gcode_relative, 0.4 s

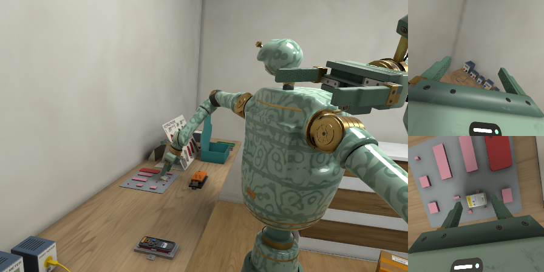R 322 -581 49, 32 -19 -93, -58 -81 -4, 65. L 394 482 595, 100 -3 -7, -2 -99 16, 110. Base. Camera 666 784 608, -37 -90 -24, -93 36 6

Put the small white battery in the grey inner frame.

T1 G91 G1 X0.0 Y0.1 Z-2.3
